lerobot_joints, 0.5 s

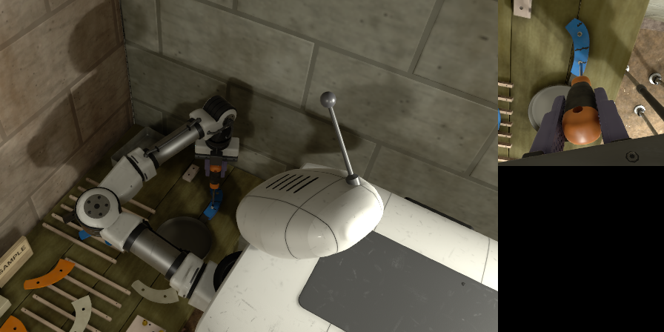R joints -8 101 74 115 -107 -100 133, 507 -329 190, 1 0 -100, -89 -46 -1, 30. Torso joints 584. Base. Camera 83 434 1237, 26 -60 -76, -87 -49 9
{"j1.pos": -8.0, "j2.pos": 101.3, "j3.pos": 74.0, "j4.pos": 114.5, "j5.pos": -106.7, "j6.pos": -99.6, "j7.pos": 132.8, "grip.pos": 27, "t1.pos": 583.6, "forward.pos": 0.0, "left.pos": 0.0, "turn_left.pos": 0.0}

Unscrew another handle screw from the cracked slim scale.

{"j1.pos": -8.1, "j2.pos": 101.4, "j3.pos": 74.9, "j4.pos": 114.7, "j5.pos": -106.3, "j6.pos": -98.9, "j7.pos": 133.8, "grip.pos": 19, "t1.pos": 583.3, "forward.pos": 0.1, "left.pos": 0.0, "turn_left.pos": 0.0}
